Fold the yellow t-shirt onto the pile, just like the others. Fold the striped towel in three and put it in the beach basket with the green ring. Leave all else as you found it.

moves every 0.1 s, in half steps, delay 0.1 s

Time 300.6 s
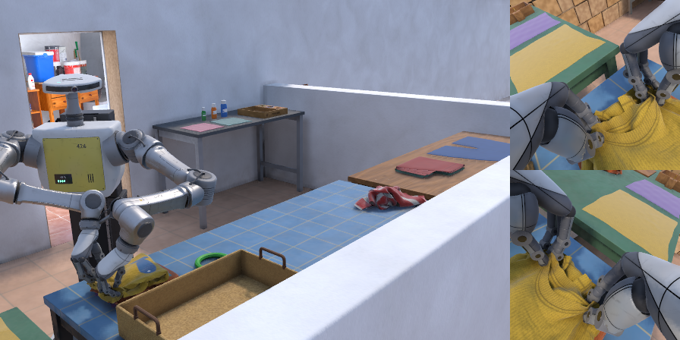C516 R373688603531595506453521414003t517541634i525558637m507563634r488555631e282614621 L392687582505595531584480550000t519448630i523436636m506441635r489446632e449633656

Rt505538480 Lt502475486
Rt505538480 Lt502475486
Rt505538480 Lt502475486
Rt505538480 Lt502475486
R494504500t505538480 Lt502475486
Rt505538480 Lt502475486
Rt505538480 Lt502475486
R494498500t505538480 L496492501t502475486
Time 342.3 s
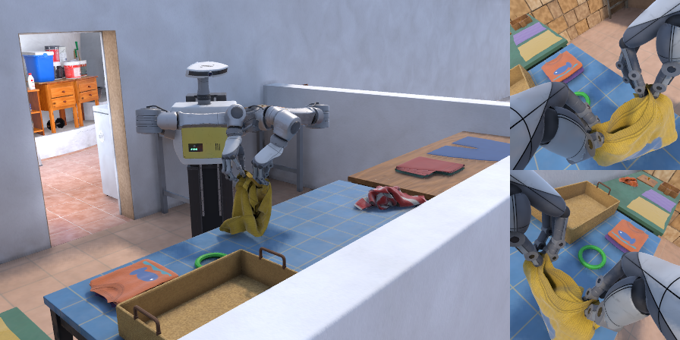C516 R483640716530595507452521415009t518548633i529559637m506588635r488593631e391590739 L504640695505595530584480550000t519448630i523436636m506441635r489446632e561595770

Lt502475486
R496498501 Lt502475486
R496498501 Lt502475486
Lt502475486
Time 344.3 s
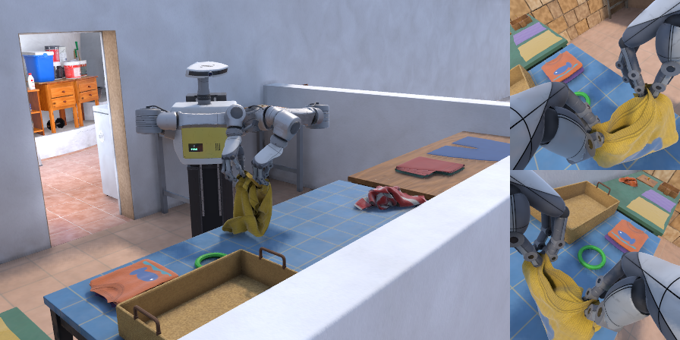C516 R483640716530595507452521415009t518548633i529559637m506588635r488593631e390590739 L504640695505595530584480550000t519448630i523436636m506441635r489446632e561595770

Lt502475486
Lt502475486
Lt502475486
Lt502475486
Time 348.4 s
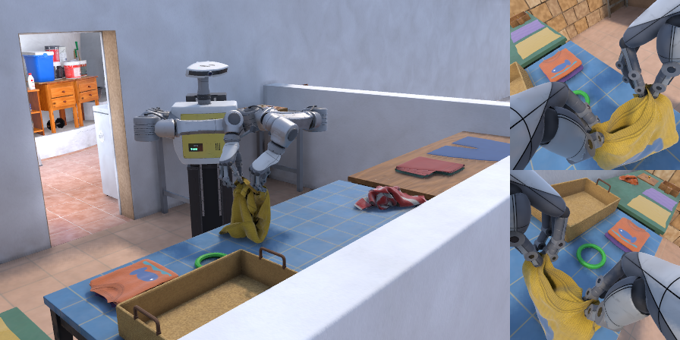C516 R480647713530595507452521415009t518548633i529559637m506588635r488593631e388597738 L501647692505595531584480550000t519448630i523436636m506441635r489446632e558598766

R483534487497500499500e484524497 L483534487499500498500t502475486
R483534487e484528497 L483534487t502475486
R491536497496500501500e497522499 L491536497496500501500t502475486
R506536511494500506500e521518501 L506538513493500504500t502475486
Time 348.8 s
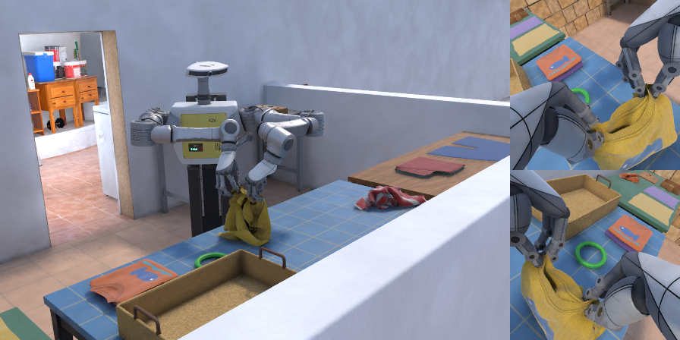C516 R476655710530595506452520414009t518548633i529559637m506588635r488593631e384602737 L498655689505595531584479550000t519448630i523436636m506441635r489446632e554602763

R518536524492500507500 L520536523492498507500t502475486
R524536528492500507500 L523536526490498509500t502475486
R519540527492500509500 L519538525490500509500t502475486
R518538524492500509500 L518538524492500507500t502475486
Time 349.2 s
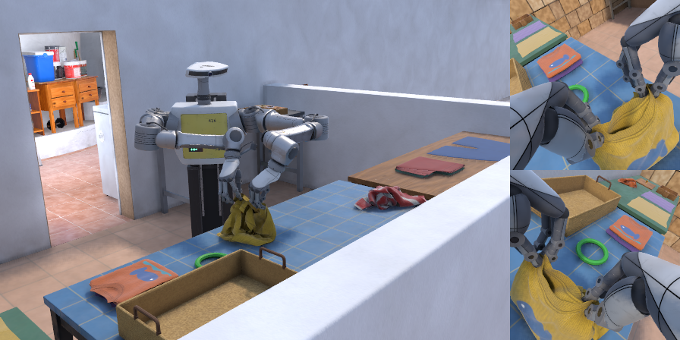C516 R479663713526597501452514414009t518548633i529559637m506588635r488593631e390606737 L501663692501597526585486551000t519448630i523436636m506441635r489446632e561607768

R518538522492502507500 L518538524492500507500t502475486
R518538524490500508500 L519538525492500509500t502475486e527516531
R521538527490500508500 L521536527492500509500t502475486e525518532
R521534527492500507500 L521532527490500509500t502475486e526520534
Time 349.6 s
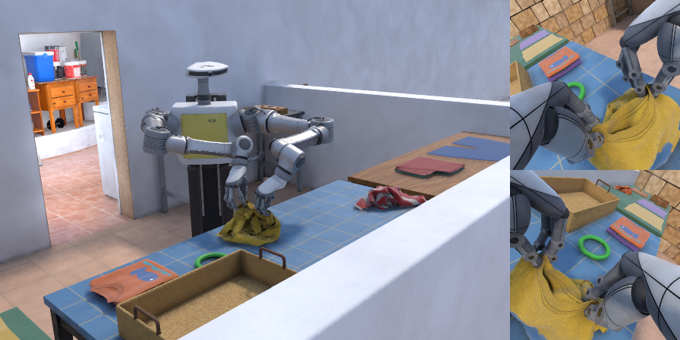C516 R484672717520598495451505413009t518548633i529559637m506588635r488593631e398610739 L505672696495598520585494552000t519448630i523436636m506441635r489446632e567611776

R521532527492500507500e542514514 L521534527490500509500t502475486
R521532525492500509500 L521534525492500509500t502475486
R521532525492500509500 L521530525492500507500t502475486
R521534527492500507500 L521534527492500507500t502475486
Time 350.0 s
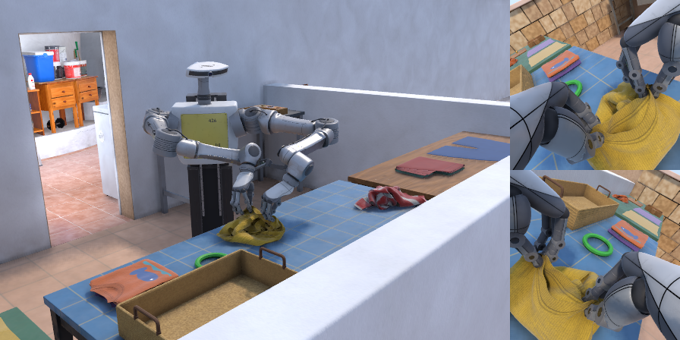C516 R488679721515598490451498413009t518548633i529559637m506588635r488593631e407613742 L509679701489598514585502552000t519448630i523436636m506441635r489446632e573614784

R521532527490500508500 L521532527492500509500t502475486
R521532527490500508500 L521532527492500509500t502475486
R522532529492500507500 L523532526492500507500t502475486
R524530528492500507500 L522530529492500507500t502475486
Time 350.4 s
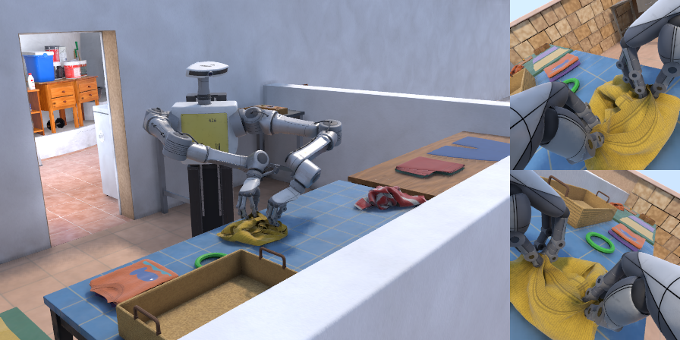C516 R493687727508598482451488414009t518548633i529559637m506588635r488593631e417618746 L515687706483598508585511551000t519448630i523436636m506441635r489446632e578618791

R524530528492500507500 L522530529492500509500t502475486
R522530529492500509500 L524530528492500509500t502475486
R516522522494500506500 L518522522494500506500t502475486
Lt502475486
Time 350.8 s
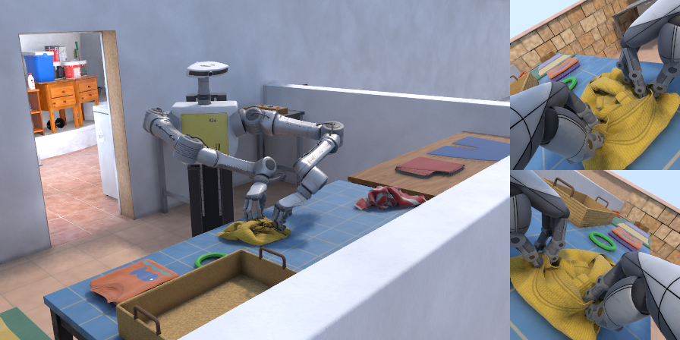C516 R498694732502597477452480414009t518549633i529559637m506588635r488593631e427623752 L520694711477597501584519550000t519448630i523436636m506441635r489446632e581622799

L499500503t502475486
Lt502475486
R499500503 Lt502475486
Lt502475486
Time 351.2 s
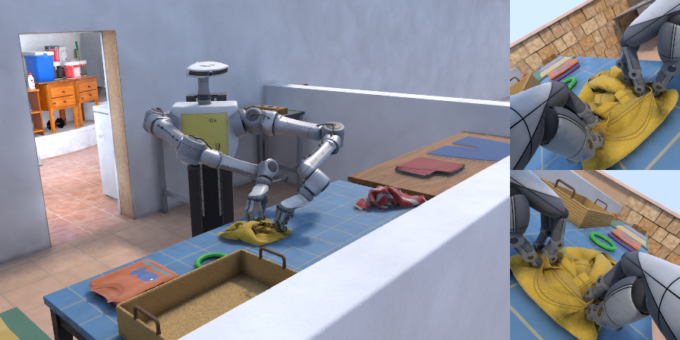C516 R499695733501597475452479415009t518549633i529560637m506588635r488593631e428624753 L521695712476597500584521550000t519448630i523436636m506441635r489446632e581623800

Lt502475486
L501498502t502475486
Lt502475486
L499498503t502475486
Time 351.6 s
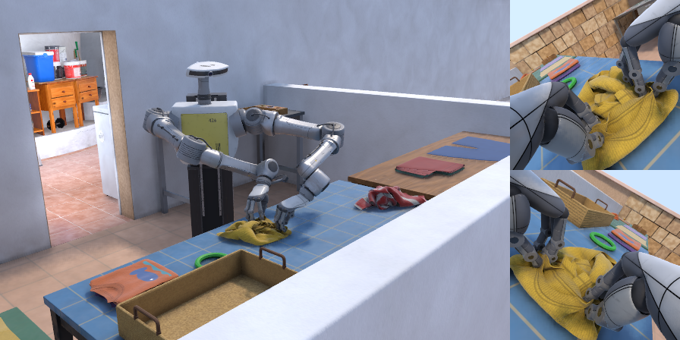C516 R499695733501597475452478415009t518549633i529560637m506588635r488593631e429624754 L521695713476597500584521550000t519448630i523436636m506441635r489446632e581622800

Lt502475486
Lt502475486
Rt502507496i494487494m500477500r500479501 Lt502475486
Rt496477501i495513497m500478500r500482501 Lt502475486
Rt495470501i494520497m500481499 Lt502475486
